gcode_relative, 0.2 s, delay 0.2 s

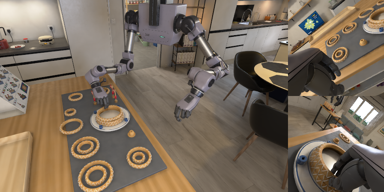R 515 -116 920, 5 15 -99, 35 92 16, 8, tips 16 36 125, 21 58 126, 5 58 126, -12 43 55, -28 40 51. L 474 401 1030, 0 0 -100, -90 43 0, 19, tips 15 -30 125, 22 -64 126, 5 -64 125, -11 -40 66, -27 -38 59. Base. Camera 1159 618 1583, -71 -47 -53, -55 83 1

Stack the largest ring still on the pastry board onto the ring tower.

T1 G91 G1 X0.0 Y0.0 Z0.0 A0.0 B0.0 C0.0 S11.6
T1 M100 (thumb) 0.1 -2.5 -0.2
T1 M100 (index) 0.1 2.5 0.3
T1 M100 (middle) 0.0 2.7 0.4
T2 G91 G1 X8.8 Y2.3 Z-6.6 A0.0 B0.0 C0.0 S18.7
